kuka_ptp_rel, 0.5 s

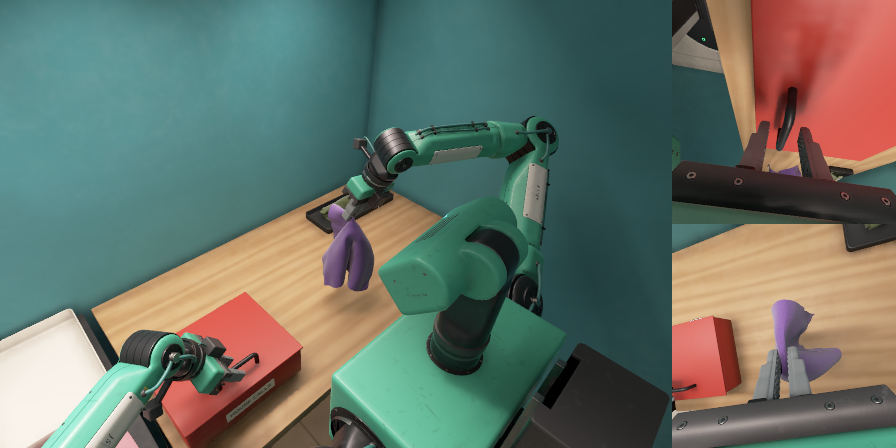R joints 141 55 -106 128 110 -77 74, 451 -191 290, 39 16 -91, 0 -98 -17, 10. L joints 107 75 -100 137 -65 60 -32, 387 196 128, 2 -58 -82, 100 1 1, 33. Torso joints 544. Base. Camera -63 374 841, 56 -56 -61, -69 -72 3

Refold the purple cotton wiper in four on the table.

R: PTP_REL {A1 -0.41, A2 -7.41, A3 2.07, A4 3.95, A5 0.24, A6 3.38, A7 11.06}
R: GRIP(7.0)
L: PTP_REL {A1 5.66, A2 -0.48, A3 1.55, A4 -1.79, A5 4.56, A6 6.75, A7 -5.07}
L: GRIP(35.8)
